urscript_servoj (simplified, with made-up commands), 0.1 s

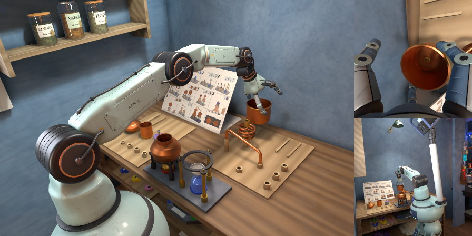R joints 92 69 37 -10 50 -140, -110 -810 946, -27 -41 -87, 52 70 -49, 121, tips 0 -79 147, 56 27 146, -57 29 146. Torso joints 274. Base. Camera -579 149 1472, 64 -59 -49, -71 -70 -8
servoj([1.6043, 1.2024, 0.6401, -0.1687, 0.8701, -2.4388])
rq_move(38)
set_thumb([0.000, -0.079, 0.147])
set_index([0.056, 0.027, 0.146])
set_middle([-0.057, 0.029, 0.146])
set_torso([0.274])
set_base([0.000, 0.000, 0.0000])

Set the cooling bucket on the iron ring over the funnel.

servoj([1.6113, 1.1427, 0.6126, -0.1560, 1.0223, -2.3286])
rq_move(65)
set_index([0.037, 0.024, 0.146])
set_middle([-0.037, 0.025, 0.146])
set_base([0.000, 0.000, -0.0001])
